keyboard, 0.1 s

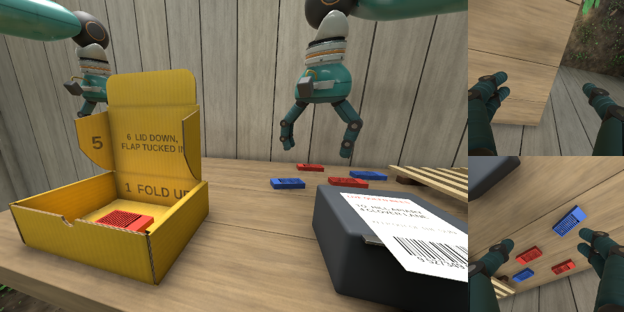R 168 57 321, 9 98 15, -75 -3 66, 90, tips 0 -54 146, 12 53 147, -12 53 147. L -347 45 439, -8 99 13, -100 -9 5, 104, tips 0 61 146, 12 -61 147, -12 -60 147. Base. Head 3 14. Camera 174, 0 24 97, 100 0 0

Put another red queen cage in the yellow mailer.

R> d13 r1 w24 q7 z4
